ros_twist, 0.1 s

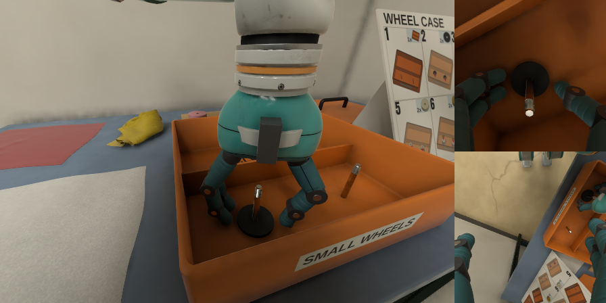R 293 -83 343, 0 0 -100, 0 100 0, 126, tips 0 -75 146, 12 74 147, -12 74 147. L 300 140 26, 1 1 -100, 56 -83 0, 56, tips 0 37 145, 12 -36 147, -12 -36 147. Base. Head 45 30. Camera 172 64 196, 61 61 -50, 71 -71 0

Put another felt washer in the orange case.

right_twist: {linear: {x: 0.000, y: 0.000, z: 0.000}, angular: {x: 0.00, y: 0.00, z: 0.00}}
right_gripper: {position: 0.126}
right_thumb: {thumb_x: 0.000, thumb_y: 0.000, thumb_z: 0.000}
right_index: {index_x: 0.000, index_y: 0.000, index_z: 0.000}
right_middle: {middle_x: 0.000, middle_y: 0.000, middle_z: 0.000}
left_twist: {linear: {x: 0.000, y: 0.000, z: 0.010}, angular: {x: 0.00, y: 0.00, z: 0.00}}
left_gripper: {position: 0.056}
left_thumb: {thumb_x: 0.000, thumb_y: 0.000, thumb_z: 0.000}
left_index: {index_x: 0.000, index_y: 0.000, index_z: 0.000}
left_middle: {middle_x: 0.000, middle_y: 0.000, middle_z: 0.000}
cmd_vel: {linear: {x: 0.000, y: 0.000}, angular: {z: 0.00}}
head: {pan: 0.00, tilt: 0.00}
